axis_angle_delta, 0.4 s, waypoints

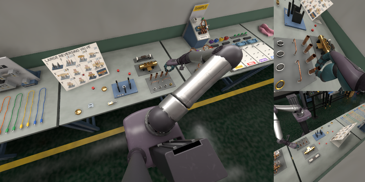R 483 -319 85, 0 0 -100, 71 70 0, 7, tips 15 36 124, 24 57 125, 7 59 125, -10 43 56, -22 42 51. Base. Camera 3 132 823, 44 -14 -89, -30 -95 0

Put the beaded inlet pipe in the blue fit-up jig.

position: 5.3 2.6 4.2; rotation: 0.62 0.77 0.18 0.1; gripper: 0.0; thumb: 0.1 1.5 -0.5; index: -0.2 -0.7 -0.2; middle: -0.1 -0.8 -0.4; ring: 0.0 0.0 0.0; little: 0.0 0.0 0.0
base: 0.0 0.0 0.0
